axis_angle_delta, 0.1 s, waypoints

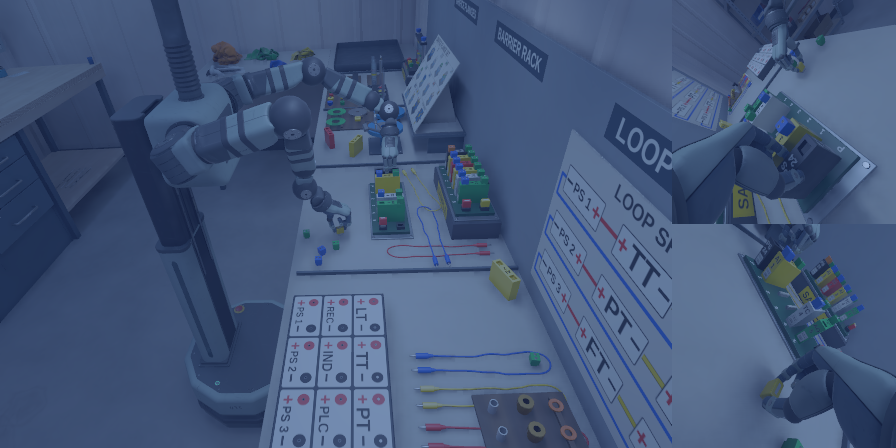R 433 -54 28, 0 -1 -100, 95 32 0, 11, tips 13 21 105, 13 53 105, 6 37 61, -8 34 54. L 592 200 82, 0 1 -100, 1 100 1, 8, tips 13 -24 104, 13 -52 105, 6 -37 52, -8 -36 47. Base. Camera 508 -1075 796, -7 80 -59, 100 4 -7

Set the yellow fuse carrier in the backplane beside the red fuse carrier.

right position: 1.5 0.1 5.0; rotation: 0.70 -0.04 -0.72 0.7; gripper: 0.0; thumb: 0.1 1.5 -0.4; index: 0.2 -1.4 -0.4; middle: 0.0 0.0 -0.4; ring: 0.0 0.0 -0.4
left position: 0.0 0.1 0.0; rotation: 0.99 0.12 0.06 0.7; gripper: 0.0; thumb: 0.4 -3.5 -1.8; index: 0.8 3.5 -2.1; middle: 0.0 0.0 0.0; ring: 0.0 0.0 0.0
base: -0.1 0.0 0.0
